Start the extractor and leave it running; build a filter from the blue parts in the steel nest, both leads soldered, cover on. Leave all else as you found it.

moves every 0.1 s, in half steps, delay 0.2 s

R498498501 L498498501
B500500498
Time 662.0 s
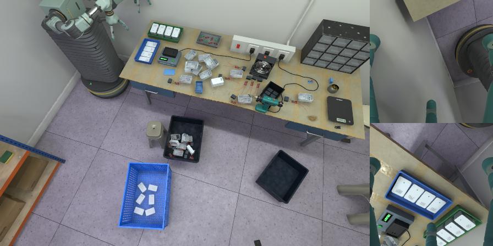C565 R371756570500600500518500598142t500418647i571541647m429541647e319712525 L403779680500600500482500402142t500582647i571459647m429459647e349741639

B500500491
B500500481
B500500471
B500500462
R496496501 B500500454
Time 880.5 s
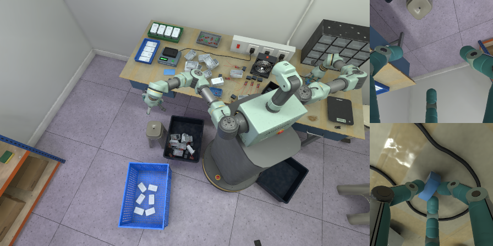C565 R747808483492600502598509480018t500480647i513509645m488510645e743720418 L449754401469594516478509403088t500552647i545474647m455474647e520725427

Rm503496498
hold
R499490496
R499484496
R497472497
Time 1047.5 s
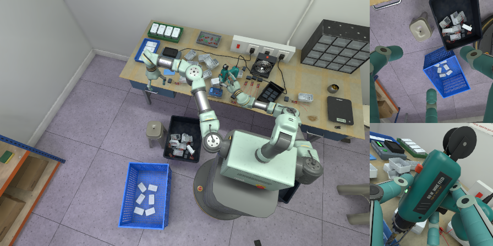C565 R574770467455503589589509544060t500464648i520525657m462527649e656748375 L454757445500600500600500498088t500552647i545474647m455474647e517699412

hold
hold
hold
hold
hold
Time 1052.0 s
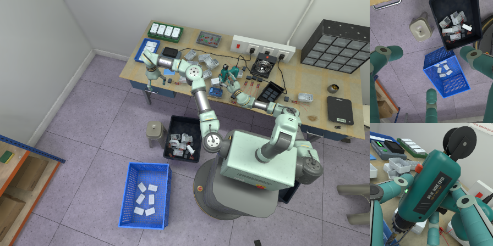C565 R574770467455503589589509544060t500464648i520525657m462527649e656748375 L454757445500600500600500498088t500552647i545474647m455474647e517699412

hold
hold
hold
hold
hold
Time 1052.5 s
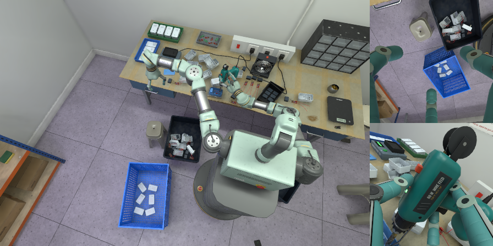C565 R574770467455503589589509544060t500464648i520525657m462527649e656748375 L454757445500600500600500498088t500552647i545474647m455474647e517699412

hold
hold
hold
hold
hold
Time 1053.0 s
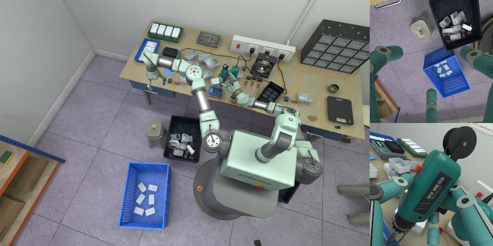C565 R574770467455503589589509544060t500464648i520525657m462527649e656748375 L454757445500600500600500498088t500552647i545474647m455474647e517699412

hold
hold
hold
hold
hold
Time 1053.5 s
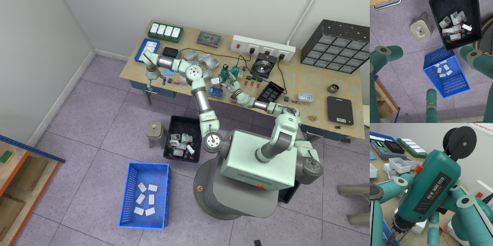C565 R574770467455503589589509544060t500464648i520525657m462527649e656748375 L454757445500600500600500498088t500552647i545474647m455474647e517699412

hold
hold
hold
hold
hold
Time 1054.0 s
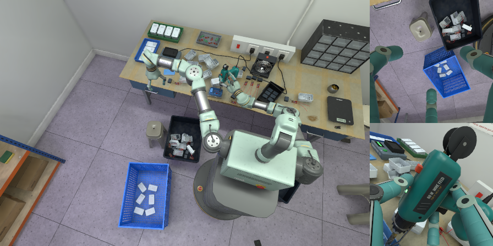C565 R574770467455503589589509544060t500464648i520525657m462527649e656748375 L454757445500600500600500498088t500552647i545474647m455474647e517699412

hold
hold
hold
hold
hold
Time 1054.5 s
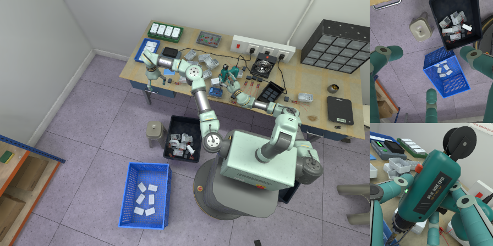C565 R574770467455503589589509544060t500464648i520525657m462527649e656748375 L454757445500600500600500498088t500552647i545474647m455474647e517699412

hold
hold
hold
hold
hold
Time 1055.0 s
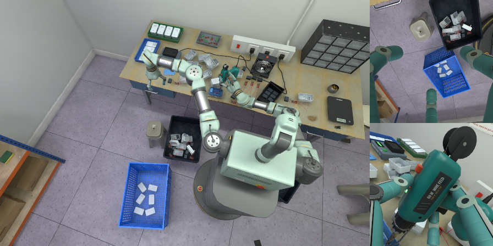C565 R574770467455503589589509544060t500464648i520525657m462527649e656748375 L454757445500600500600500498088t500552647i545474647m455474647e517699412

hold
hold
hold
hold
hold
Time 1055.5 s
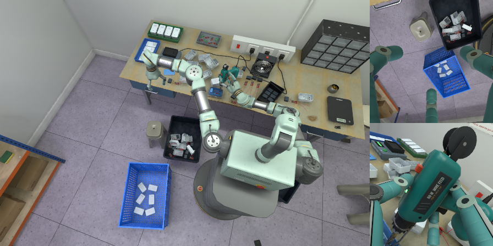C565 R574770467455503589589509544060t500464648i520525657m462527649e656748375 L454757445500600500600500498088t500552647i545474647m455474647e517699412

hold
hold
hold
hold
hold
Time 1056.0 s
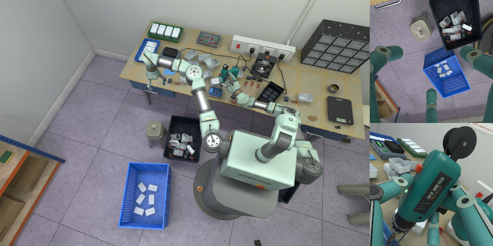C565 R574770467455503589589509544060t500464648i520525657m462527649e656748375 L454757445500600500600500498088t500552647i545474647m455474647e517699412

hold
hold
hold
hold
hold
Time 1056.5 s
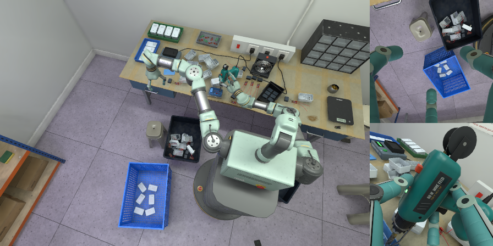C565 R574770467455503589589509544060t500464648i520525657m462527649e656748375 L454757445500600500600500498088t500552647i545474647m455474647e517699412

R500494496
R500490496
R500482496
R502474495
R502462495
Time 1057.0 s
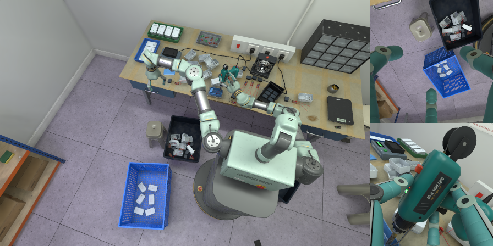C565 R574769467455504589589510544060t500464648i519525657m462527649e656748375 L454757445500600500600500498088t500552647i545474647m455474647e517699412

R502458493
R502458493
R500464494
R500476494
R500484496
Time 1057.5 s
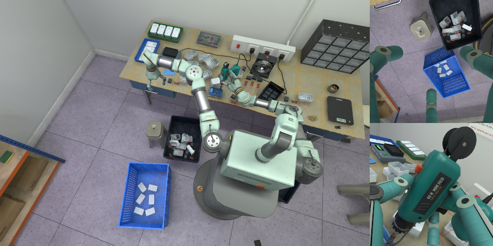C565 R574763467455504589589509544060t500464648i519525657m462527649e657744376 L454757445500600500600500498088t500552647i545474647m455474647e517699412

hold
hold
hold
hold
hold
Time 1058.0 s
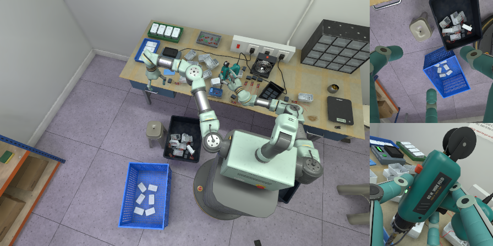C565 R574762467455504589589509544060t500464648i519525657m462527649e658742376 L454757445500600500600500498088t500552647i545474647m455474647e517699412

hold
Ri519490500m497502500
Ri520490500m496503500
Ri516490499m496503500
Rt500506499i503493499m498501500
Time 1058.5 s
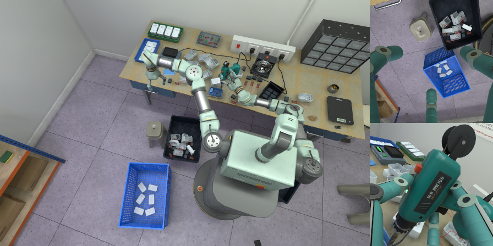C565 R574761467455504589589509544065t500464648i529521657m460529649e658742376 L454757445500600500600500498088t500552647i545474647m455474647e517699412

Ri496492498m501499500
Ri496491498
hold
hold
hold
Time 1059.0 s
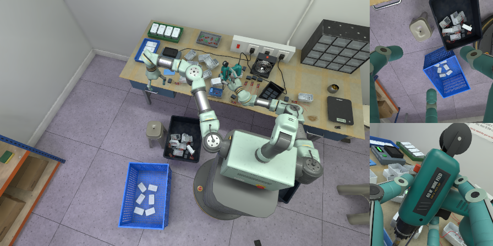C565 R574762467455503589589509544066t500464649i529522655m459529649e658742376 L454757445500600500600500498088t500552647i545474647m455474647e517699412

hold
hold
hold
hold
hold
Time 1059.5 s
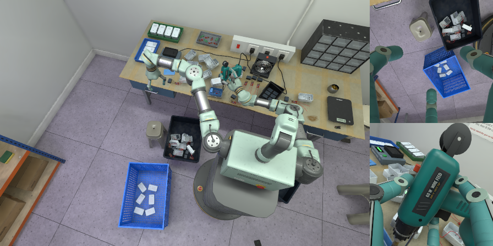C565 R574762467455503589589509544066t500464649i529522655m460529649e658742376 L454757445500600500600500498088t500552647i545474647m455474647e517699412

hold
hold
hold
hold
R502496495504500500500
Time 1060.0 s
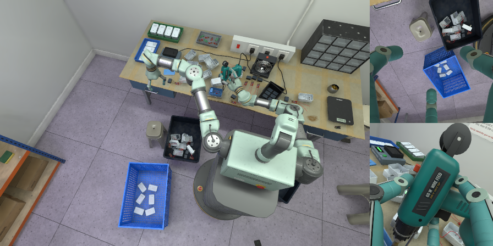C565 R574762467455503589589509544066t500464649i529522655m460529649e658742376 L454757445500600500600500498088t500552647i545474647m455474647e517699412

R501496491508500503500
R502498489513502506500
R501498485519502510500
R502502482521502511500
R500502483524502512500
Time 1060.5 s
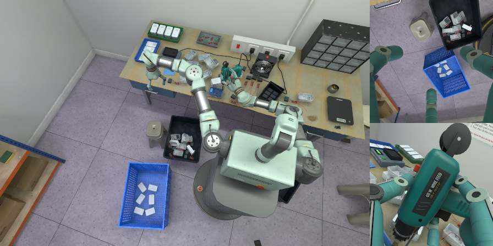C565 R574762466456497590589510544066t500464649i529522655m460529649e658747375 L454757445500600500600500498088t500552647i545474647m455474647e517699412

R500506487521502509500
R499508492516502509500
R496510495
R497510499
hold
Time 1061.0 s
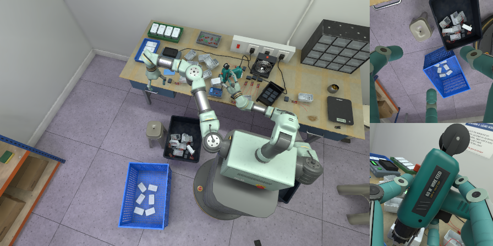C565 R574763464458484589589510544066t500464649i529522655m460529649e655755371 L454757445500600500600500498088t500552647i545474647m455474647e517699412

R500502500502500499500
hold
hold
hold
R500494496
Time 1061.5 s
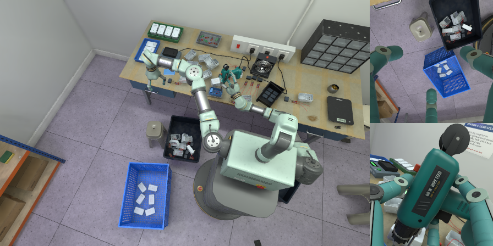C565 R573765465458483589589510544066t500464649i529522655m460529649e653757371 L454757445500600500600500498088t500552647i545474647m455474647e517699412

hold
hold
hold
hold
hold
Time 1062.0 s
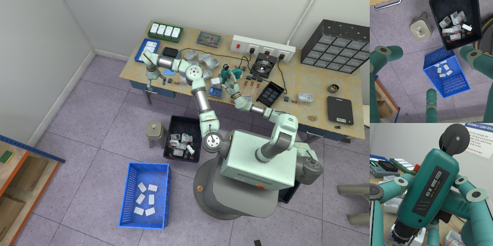C565 R573765464458483589589510544066t500464649i529522655m460529649e653758371 L454757445500600500600500498088t500552647i545474647m455474647e517699412

hold
hold
hold
hold
hold
